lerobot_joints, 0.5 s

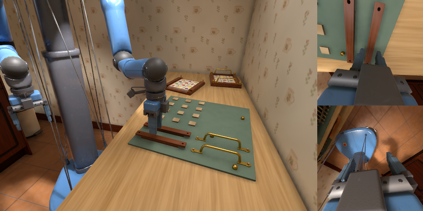R joints -4 -47 136 0 -90 4, 159 -210 855, 0 0 -100, 0 -100 0, 94. L joints -10 13 90 0 -104 38, 509 138 865, 0 0 -100, 47 -88 0, 36. Torso joints 730. Base. Camera 945 -206 1233, -69 57 -44, 63 77 0
{"right_j1.pos": -3.8, "right_j2.pos": -46.6, "right_j3.pos": 136.2, "right_j4.pos": 0.0, "right_j5.pos": -89.6, "right_j6.pos": 3.8, "right_grip.pos": 100, "left_j1.pos": -10.4, "left_j2.pos": 13.3, "left_j3.pos": 90.2, "left_j4.pos": -0.2, "left_j5.pos": -103.7, "left_j6.pos": 38.4, "left_grip.pos": 38, "t1.pos": 730.1, "forward.pos": 0.0, "left.pos": 0.0, "turn_left.pos": 0.0}

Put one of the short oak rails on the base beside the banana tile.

{"right_j1.pos": -3.8, "right_j2.pos": -46.6, "right_j3.pos": 136.2, "right_j4.pos": 0.0, "right_j5.pos": -89.6, "right_j6.pos": 3.8, "right_grip.pos": 100, "left_j1.pos": -10.3, "left_j2.pos": 13.0, "left_j3.pos": 85.5, "left_j4.pos": -0.1, "left_j5.pos": -98.6, "left_j6.pos": 38.3, "left_grip.pos": 38, "t1.pos": 730.1, "forward.pos": 0.0, "left.pos": -0.1, "turn_left.pos": 0.0}
